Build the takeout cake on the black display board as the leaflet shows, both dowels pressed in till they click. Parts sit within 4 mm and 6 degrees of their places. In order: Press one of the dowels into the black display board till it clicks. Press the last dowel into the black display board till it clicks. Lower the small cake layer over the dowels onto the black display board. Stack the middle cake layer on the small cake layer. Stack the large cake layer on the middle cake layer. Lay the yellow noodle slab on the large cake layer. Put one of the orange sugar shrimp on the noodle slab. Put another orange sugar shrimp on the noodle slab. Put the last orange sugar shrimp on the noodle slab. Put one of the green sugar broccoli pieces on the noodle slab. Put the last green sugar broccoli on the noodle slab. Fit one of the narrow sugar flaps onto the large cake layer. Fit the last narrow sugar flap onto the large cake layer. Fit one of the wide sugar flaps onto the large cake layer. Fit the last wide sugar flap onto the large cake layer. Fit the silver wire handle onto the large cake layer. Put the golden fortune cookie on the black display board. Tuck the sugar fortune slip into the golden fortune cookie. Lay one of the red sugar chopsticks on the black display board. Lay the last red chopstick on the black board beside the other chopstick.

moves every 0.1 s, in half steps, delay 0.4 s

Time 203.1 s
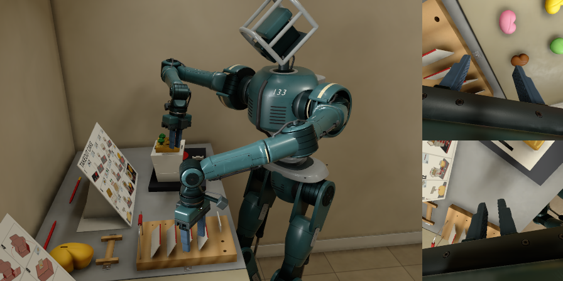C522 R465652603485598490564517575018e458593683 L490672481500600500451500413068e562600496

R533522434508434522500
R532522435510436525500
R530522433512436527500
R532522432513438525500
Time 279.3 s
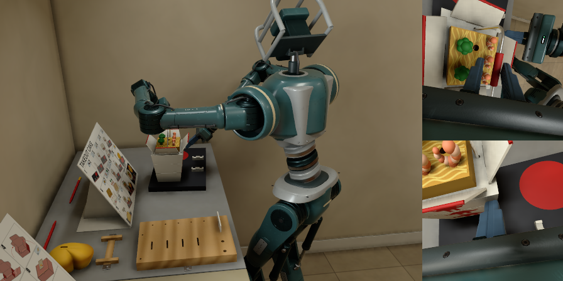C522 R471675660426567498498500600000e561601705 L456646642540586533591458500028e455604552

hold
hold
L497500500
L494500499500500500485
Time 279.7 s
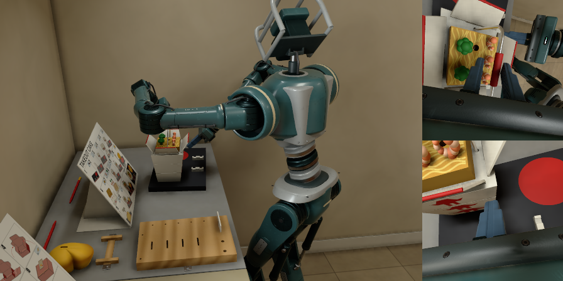C522 R474675661426567498498500600000e563601706 L456646642540586533591458500028e455604552

hold
hold
hold
hold
hold
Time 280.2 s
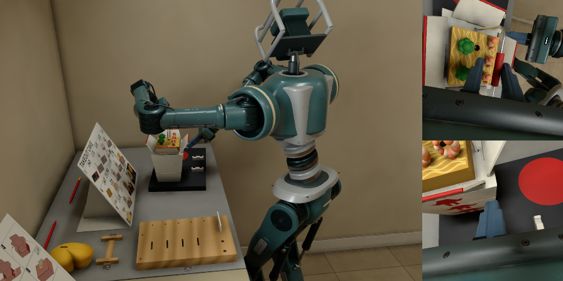C522 R474675661426567498498500600000e563601706 L455646642540586533591458500026e455604552

hold
hold
L500500500500500500515
hold
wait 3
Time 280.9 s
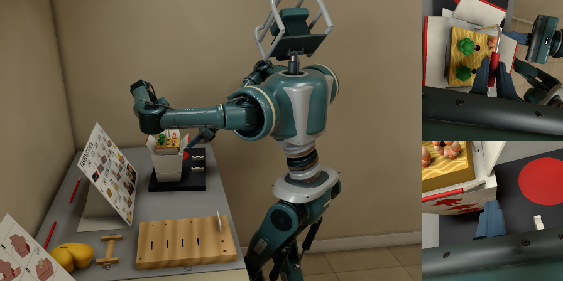C522 R474675661426567498498500600000e563601706 L455646642540586533591458500013e455604552

hold
L497500500
L496500501500500500485
hold
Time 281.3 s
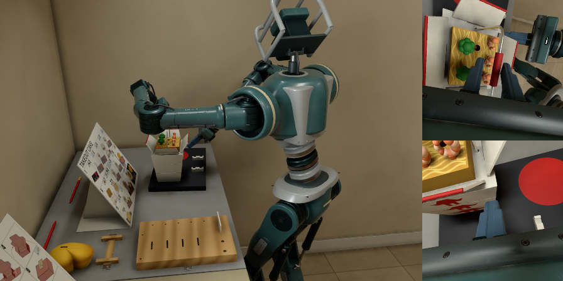C522 R474675661426567498498500600000e563601706 L455646642540586533591458500028e455604552

hold
hold
hold
hold
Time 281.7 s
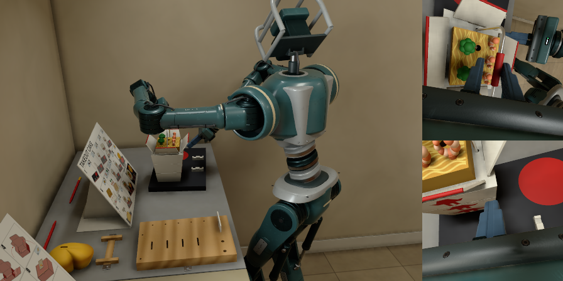C522 R474675660426567498498500600000e563601706 L454646642540586533591458500023e455604553

hold
hold
L499500498500500500506
hold
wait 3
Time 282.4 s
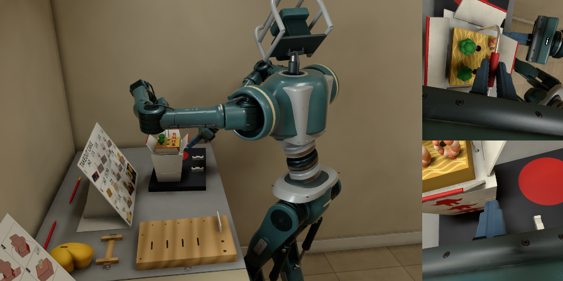C522 R474675661426567498498500600000e563601706 L454646642540586533591458500013e455604553

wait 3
R516488500 L500500500500500500511
R531476503 L500496500
R551466515501500494500 L492480494
R567466525501500489500 L482462484500500500540
R580478540501500476500 L469444466498496501540
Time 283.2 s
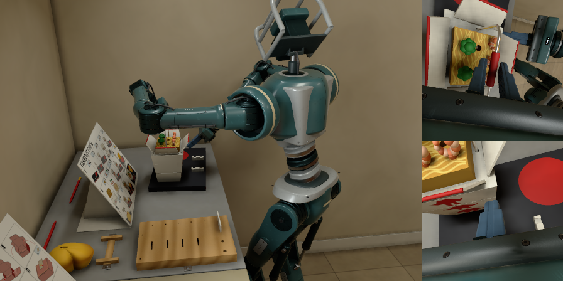C522 R474675660426567498498500600000e563601706 L454646642540586533591458500019e455604552

R587490555501500463500e552414506 L461434447494492499540
R588496562503500456500e554430505 L456440428490484498540
R589500564503500453500e557462512 L454454413485476497540
R588502562500500453500e559488518 L453466406481468495540
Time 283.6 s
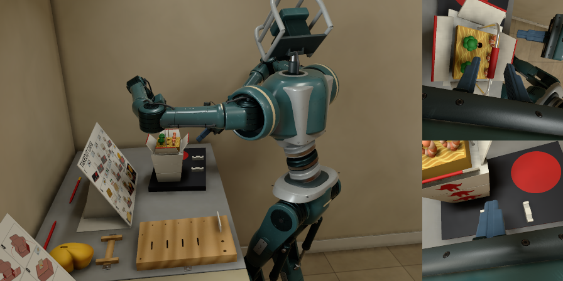C522 R487668664430571498498500600000e570593710 L451640639540586533591458501044e455602552

R588504562499500452500e556508521 L455476402476462494535
R589506564500500450500e544508516 L456482399475458495500
R588508562502500452500e537512513 L457486398473454496500
R576512557502500462500e536524515 L457492398475454498500
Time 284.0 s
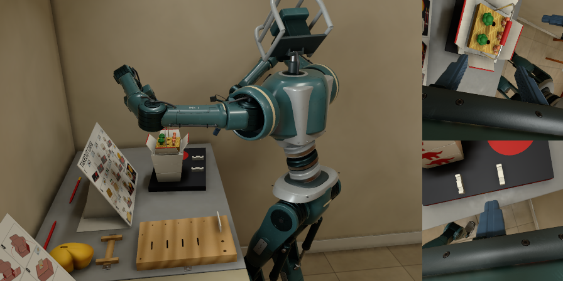C522 R506667678456590500498499600000e583580713 L442628622536588531589457518080e457597543

R565516550500500472500 L457496398476452496500
R546516537500500482500e523520509 L459498397477452498500
R528514521501500492500e516524507 L459500397479452499500
R513510510e508516504 L457504395479452499500
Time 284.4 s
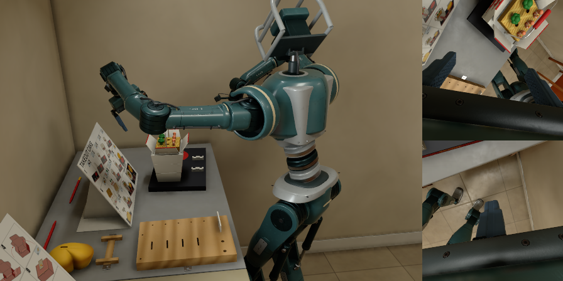C522 R525668691488599500498500600000e593581717 L432624600530592526575461553110e460595531

R504504505500500497500e501508502 L457508395479450499500
L460510395480450501500
R499500498500500500500 L460514395481450503500
L460518398483450504500
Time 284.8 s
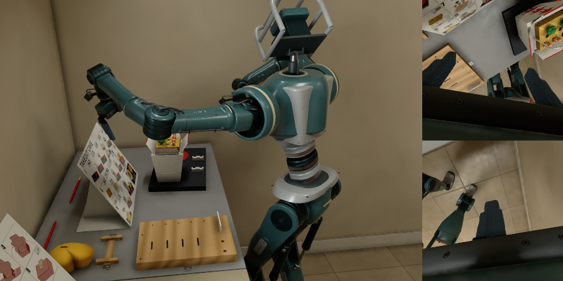C522 R534671698499600500498500600000e599587719 L423624577523595520548471583110e465596522

R500500500 L460522398483450504500
L461528400484450506500
L461534400487450506500
L464540403488450507500
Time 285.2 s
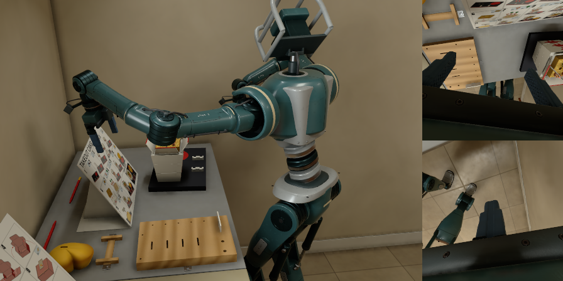C522 R534672698500600500498500600000e600588719 L415626554515598514513484598110e469597515

L465548407488450507500
L467558413489456506500
L469570422492464506500
L476576442494472508500
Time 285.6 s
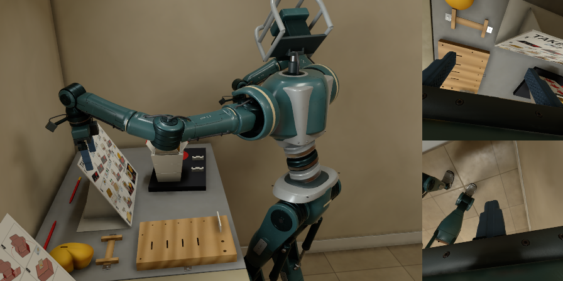C522 R534672698500600500498500600000e600588719 L406633531508599507475495597110e472599511

L482576460497480505500
L489562478497490503500
L495542491498496501500
L499520498
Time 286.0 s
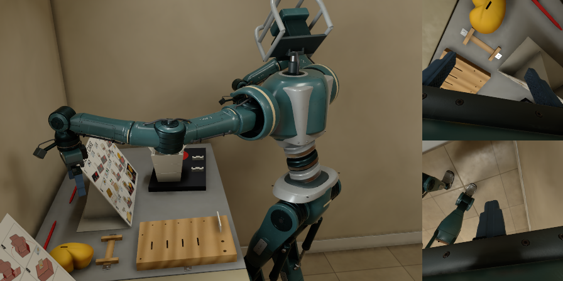C522 R534672698500600500498500600000e600588719 L400646513502600502446500584110e473601509

hold
hold
L500500500
R500508500e500508500 L500508500e502504499
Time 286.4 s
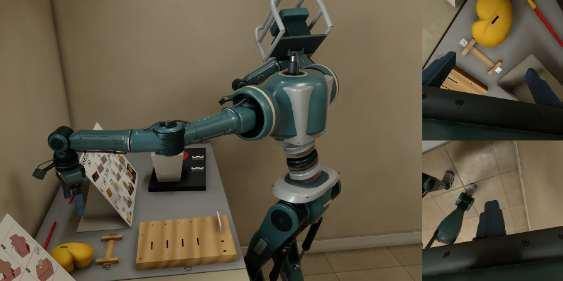C522 R534672698500600500498500600000e600588719 L398658508500600500440500580110e473603509

R500524500e500524500 L500524500e502520499
R500538500e500538500 L500538500e502536499
R500548500e497544500 L498548501e502542499
R500550500e497544500 L500550500e500542500
R500548500e498544501 L500548500e500542500
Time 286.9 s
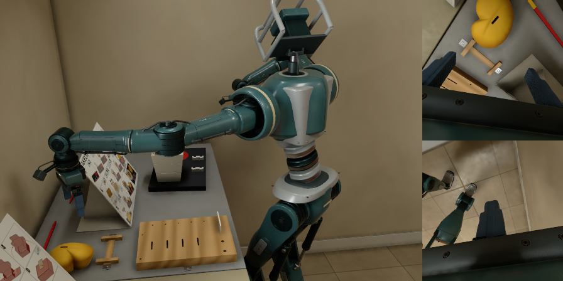C522 R534672698500600500498500600000e600588719 L398659508500600500440500580110e473604508

R500540500e500542500 L500540500e502540499
R500536500e500538500 L500538500e502538499
R500536500e500538500 L500536500e502538499
R500536500e500536500 L500534500e500538500
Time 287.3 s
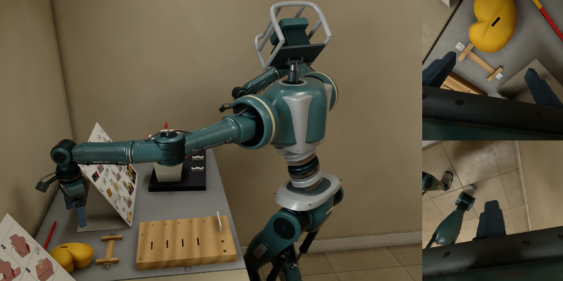C522 R534682698500600500498500600000e599597719 L398669508500600500440500580110e473612508

R500532500e502534499 L500530500e502536499
R500520500e504528499 L500522500e502532499
hold
R500500500
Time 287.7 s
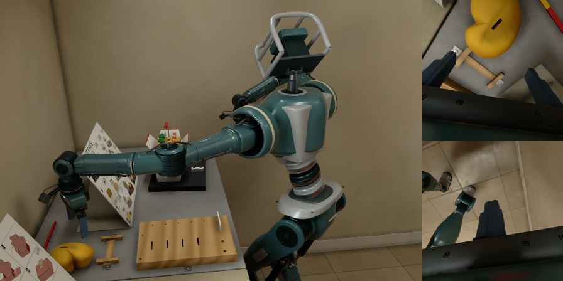C522 R534691698500600500498500600000e599606719 L398678508500600500440500580110e473621508

hold
hold
R500502500
L497502497498500504500
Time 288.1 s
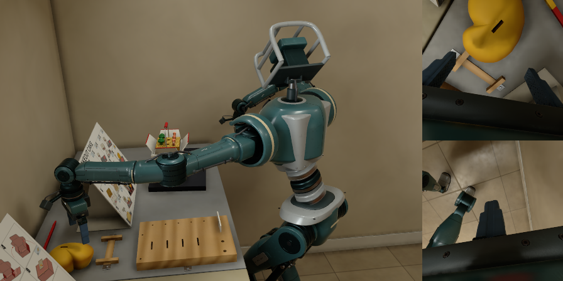C522 R534695698500600500498500600000e600612719 L398682508500600500440500580110e473627508

L491502489493500511500
L485504482487500516500
L481512477484500521500
L481518477482498522500
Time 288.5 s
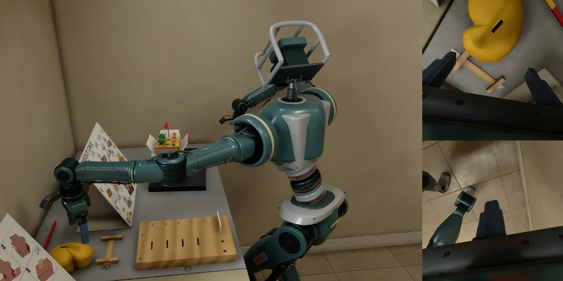C522 R534696698500600500498500600000e600612719 L398682508500600500440500580110e473627508

L485516482487500519500
L490510490492500512500
L495506497
L499502498
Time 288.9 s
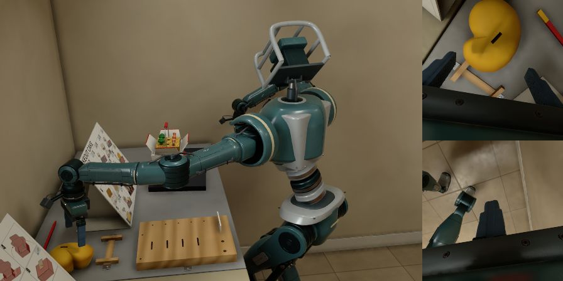C522 R534696698500600500498500600000e600612719 L395684505489599492440500580110e476627505

hold
hold
L494512499501502502500
L486528499501504502500
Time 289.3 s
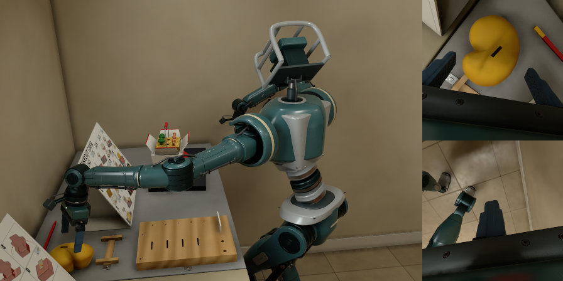C522 R534696698500600500498500600000e600612719 L393686502479597484440500580110e479628503

L486538496
L488540495
L492540494
L492540494
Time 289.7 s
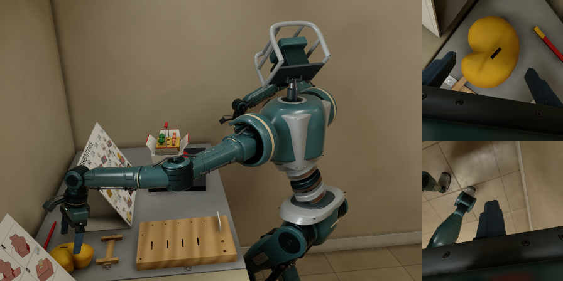C522 R534696698500600500498500600000e600612719 L392688502479597485441499581110e478628503

L491538495
L492532496
L496518498
hold
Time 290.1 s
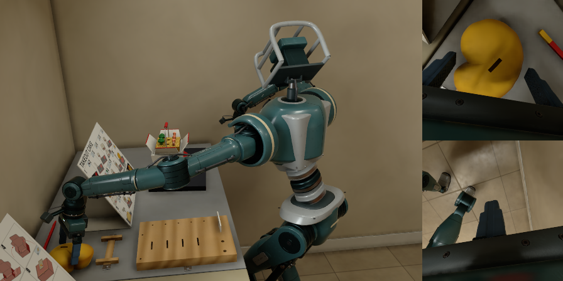C522 R534696698500600500498500600000e600612719 L390697501479597486442499581110e475629506

hold
L500498500500500500497
hold
hold
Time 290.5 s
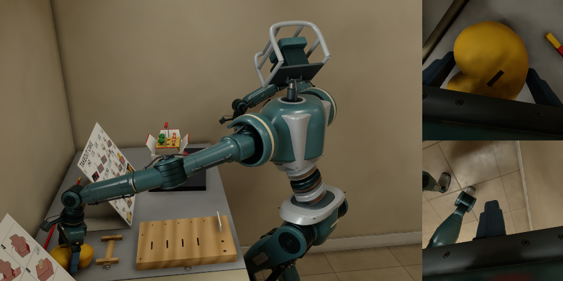C522 R534696698500600500498500600000e600612719 L388702500479597485442499581110e473630509

L500500500500500500497
hold
L500500500500500500497
hold
hold
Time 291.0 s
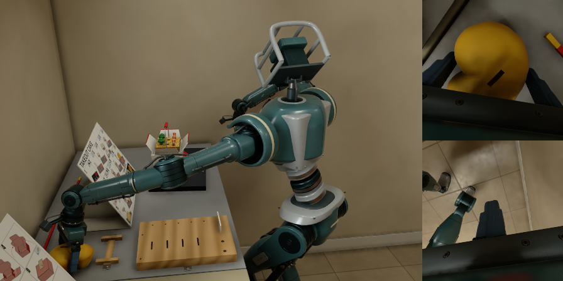C522 R534696698500600500498500600000e600612719 L388702500479597485442499581104e473630509

L500500500500500500497
hold
hold
L500500500500500500497
hold
hold
L500502500500500500497
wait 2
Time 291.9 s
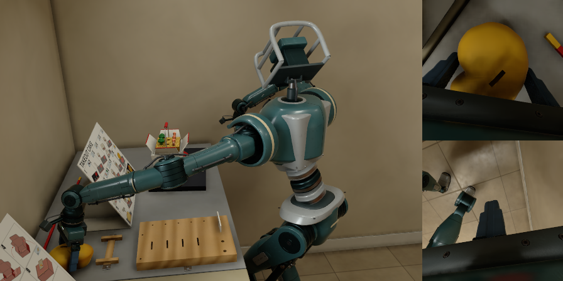C522 R534696698500600500498500600000e600612719 L388702500479597486442499581099e473630509

L500502500500500500497
hold
hold
L500500500500500500497
hold
hold
L500500500500500500497
hold
hold
L500502500500500500497
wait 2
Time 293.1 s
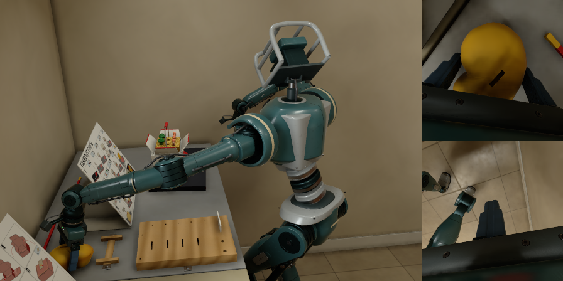C522 R534696698500600500498500600000e600612719 L388702500479597485442499581092e473630509

L500502500500500500497
hold
hold
hold
L500500500500500500497
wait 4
L500500500500500500497
hold
hold
hold
L500480500
L500454500
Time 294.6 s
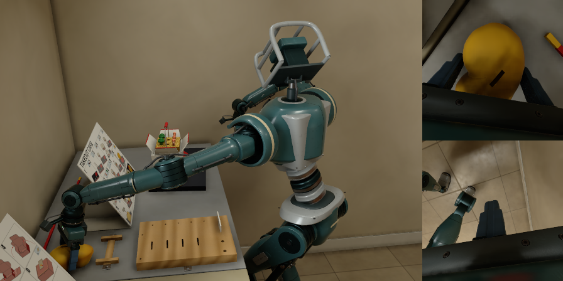C522 R534696698500600500498500600000e600612719 L389702500479597485442499581086e473630509

L501422504500502500500
L504400507500504500497
L506390513500508500500
L507392518500510500500
L508394525498512501500
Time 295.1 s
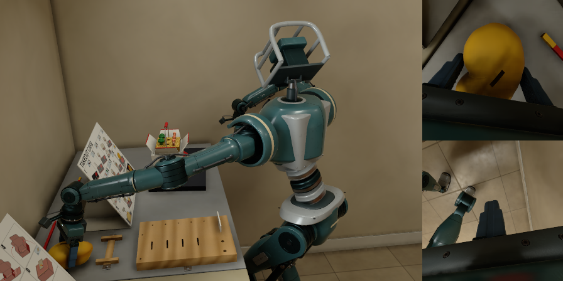C522 R534696698500600500498500600000e600612719 L388698500479597485442499581086e474629508

L510396531498512501500
L511396538500514500500
L513400544499516498500
L515404553499518498500
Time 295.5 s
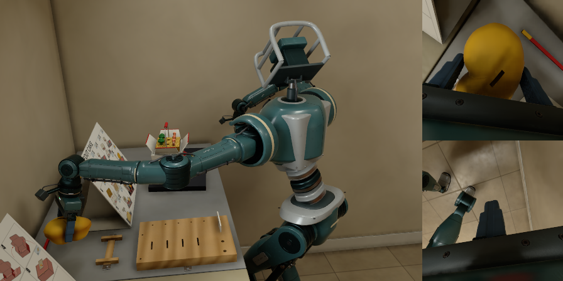C522 R534696698500600500498500600000e600612719 L389675503478597487446499584085e476627505

L517406558500520500500
Re502500499 L520410564500520500500e485472520
L522416567500520500500
L524420573500520500500
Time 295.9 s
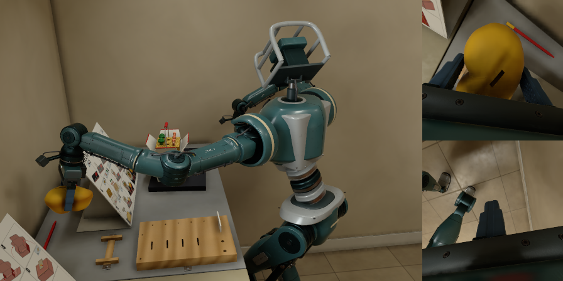C522 R534696698500600500498500600000e600612719 L392653510476596488455500589085e475624507

L525426578500522500500
L528430584500522500500e489458527
L529436585500520500500e496444524
L530438587500520500500e500442526
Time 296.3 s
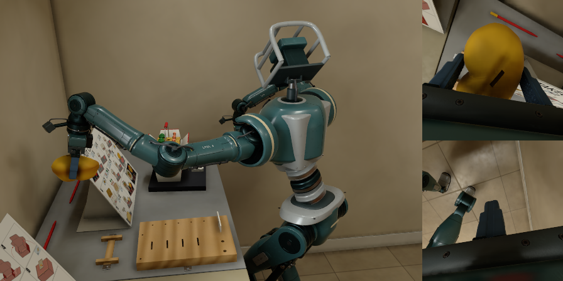C522 R534696698500600500498500600000e600612719 L396633524475596492468500595085e472619511

L530444589500520500500e499446530
L531452594500520500500e497452534
L532458595500520500500e498454538
L533462597500520500500e500452541
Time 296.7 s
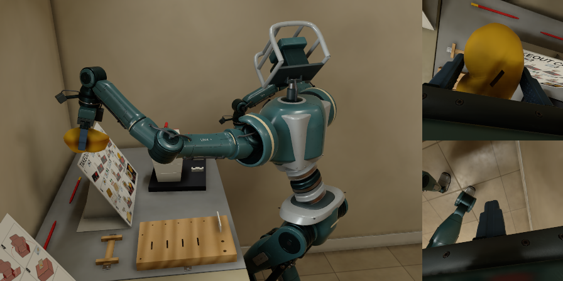C522 R534696698500600500498500600000e600612719 L401618542474596496484500599084e469610517

L533466600500520500500e503452541
L534472601500520500500e503454544
L534478601502520499500e500462550
L533482603502520499500e502464553
